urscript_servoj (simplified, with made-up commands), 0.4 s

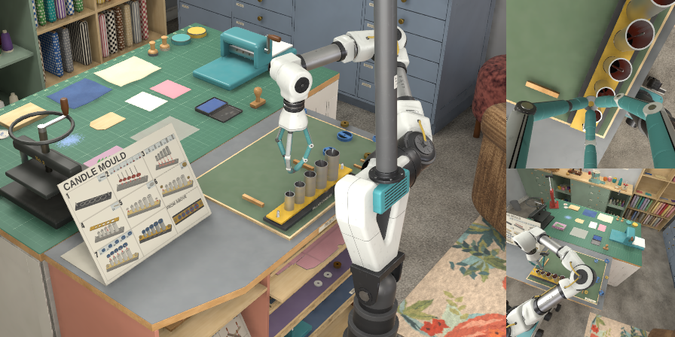R joints 133 43 -106 120 -63 87 78, 385 -101 1010, 0 -1 -100, -100 10 0, 10, tips 0 -10 199, 11 7 200, -10 6 200. Torso joints 255. Base. Camera -770 1438 2275, 54 -64 -55, -76 -65 1
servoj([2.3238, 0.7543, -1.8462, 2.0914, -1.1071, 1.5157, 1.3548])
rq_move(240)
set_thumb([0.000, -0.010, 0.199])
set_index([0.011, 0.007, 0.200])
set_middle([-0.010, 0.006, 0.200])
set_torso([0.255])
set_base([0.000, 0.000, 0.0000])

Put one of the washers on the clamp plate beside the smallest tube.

servoj([2.2763, 0.5142, -1.8457, 2.0896, -1.1139, 1.3608, 1.5989])
rq_move(255)
set_thumb([0.000, -0.002, 0.197])
set_index([0.002, 0.001, 0.196])
set_middle([-0.001, 0.001, 0.196])
set_base([0.000, 0.000, 0.0001])
